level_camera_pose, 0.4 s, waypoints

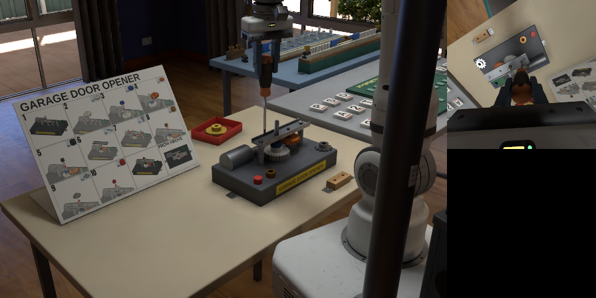R 92 337 1121, -1 100 1, -94 -1 -35, 31. Base. Camera 645, -1 44 90, 100 3 0
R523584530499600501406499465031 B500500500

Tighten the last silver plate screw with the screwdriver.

R534583536500600501460501408022
